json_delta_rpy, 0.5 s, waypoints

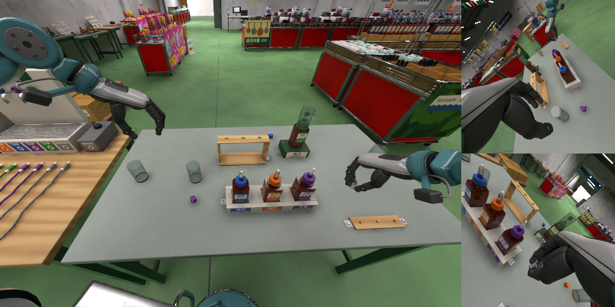R 475 -277 972, 0 0 -100, 87 49 0, 5, tips 15 35 125, 24 56 126, 7 55 126. L 437 309 1093, 0 0 -100, -57 82 0, 44, tips 15 -17 124, 24 -77 125, 7 -76 125. Base. Head 12 45. Camera 158 17 1341, 70 15 -70, 21 -98 0

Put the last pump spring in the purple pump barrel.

{"right": {"position": {"x": 23.4, "y": 94.3, "z": 41.6}, "rotation": {"roll": 0.2, "pitch": -0.1, "yaw": 18.0}, "grip": 0.00, "thumb": {"thumb_x": 0.0, "thumb_y": 4.4, "thumb_z": -1.1}, "index": {"index_x": -0.6, "index_y": -2.4, "index_z": -0.8}, "middle": {"middle_x": -0.6, "middle_y": -3.0, "middle_z": -1.3}}, "left": {"position": {"x": -0.1, "y": 0.1, "z": 0.1}, "grip": 0.47, "thumb": {"thumb_x": 0.1, "thumb_y": -0.1, "thumb_z": 0.0}, "index": {"index_x": 0.0, "index_y": -0.1, "index_z": -0.2}, "middle": {"middle_x": -0.1, "middle_y": -0.7, "middle_z": 0.3}}, "base": {"forward": 0.1, "left": 0.1, "turn_left": 0.0}}
